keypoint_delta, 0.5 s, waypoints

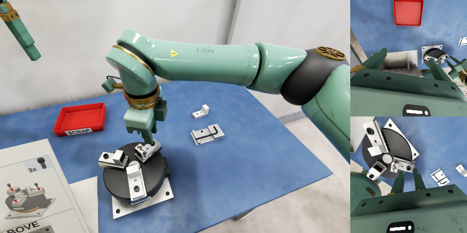R -64 341 251, 1 100 0, 19 0 98, 25. L -346 153 315, 0 100 0, 100 0 -1, 110. Base. Camera 510, 0 74 68, 100 0 0

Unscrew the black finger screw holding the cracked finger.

R501532501499501499499501499 L500500500
